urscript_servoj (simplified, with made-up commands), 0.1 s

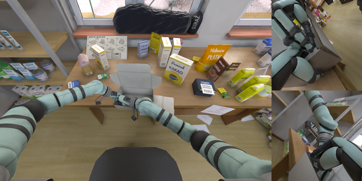R joints 31 14 -49 87 57 -24 -17, 440 115 835, 26 53 -80, 38 71 59, 0, tips 13 34 103, 20 51 108, 4 38 105. L joints 52 44 -68 77 115 -47 -56, 483 117 776, 11 -7 -99, -3 100 -7, 4, tips 10 -28 103, 18 -42 105, 1 -46 105. Torso joints 277. Base. Head 0 48. Camera 110 -1 1397, 60 0 -80, 0 -100 0
right: servoj([0.5344, 0.2476, -0.8485, 1.5164, 1.0022, -0.4118, -0.3014])
right: rq_move(255)
right: set_thumb([0.013, 0.034, 0.103])
right: set_index([0.020, 0.051, 0.108])
right: set_middle([0.004, 0.038, 0.105])
left: servoj([0.9091, 0.7632, -1.1892, 1.3489, 2.0135, -0.8224, -0.9836])
left: rq_move(243)
left: set_thumb([0.010, -0.028, 0.103])
left: set_index([0.018, -0.042, 0.105])
left: set_middle([0.001, -0.046, 0.105])
set_torso([0.277])
set_base([0.000, 0.000, 0.0000])
set_head([0.0023, 0.8391])

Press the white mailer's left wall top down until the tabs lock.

right: servoj([0.5337, 0.2262, -0.8211, 1.5217, 0.9641, -0.4754, -0.2576])
right: set_thumb([0.011, 0.035, 0.102])
right: set_index([0.017, 0.038, 0.104])
right: set_middle([0.004, 0.037, 0.104])
left: servoj([0.9073, 0.7501, -1.2002, 1.3307, 1.9982, -0.8159, -0.9805])
left: rq_move(255)
left: set_thumb([0.018, -0.061, 0.085])
left: set_index([0.015, -0.018, 0.090])
left: set_middle([0.004, -0.033, 0.097])
set_torso([0.276])
set_base([0.000, 0.000, 0.0001])
